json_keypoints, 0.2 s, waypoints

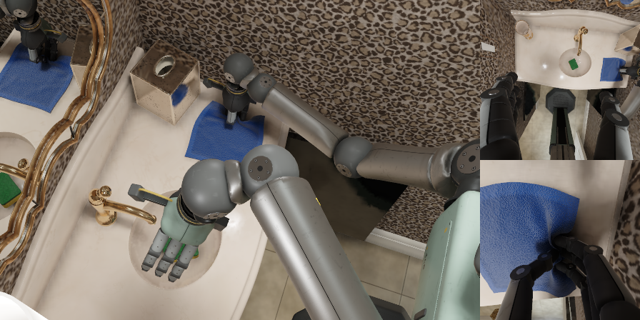R 634 -443 890, 0 1 -100, 1 -100 -1, 2, tips 0 -11 145, 23 1 146, 0 9 147, -23 -2 145. L 578 80 1426, 26 0 -97, 0 -100 0, 126, tips 0 76 145, 23 -74 147, 0 -74 147, -23 -74 147. Camera 423 345 2349, 10 -41 -91, -95 -31 4
{"right": {"points": [634.0, -443.9, 1010.4, 633.7, -431.8, 890.5, 634.0, -453.9, 890.3], "thumb": [0.0, -10.5, 144.8], "index": [23.0, 1.3, 145.5], "middle": [0.0, 9.2, 147.0], "ring": [-23.0, -1.6, 144.9]}, "left": {"points": [547.1, 80.9, 1541.9, 577.7, 7.2, 1426.2, 578.1, 153.3, 1425.6], "thumb": [0.0, 75.7, 144.9], "index": [23.0, -74.0, 146.5], "middle": [0.0, -74.0, 146.5], "ring": [-23.0, -74.0, 146.5]}}

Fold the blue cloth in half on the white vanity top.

{"right": {"points": [633.9, -433.6, 1020.8, 633.4, -422.4, 900.9, 633.7, -442.4, 900.7], "thumb": [0.0, -2.6, 141.6], "index": [23.0, 0.3, 145.2], "middle": [0.0, 2.7, 144.9], "ring": [-23.0, -2.1, 144.7]}, "left": {"points": [547.6, 80.1, 1541.7, 578.2, 6.5, 1426.0, 578.7, 152.6, 1425.4]}}
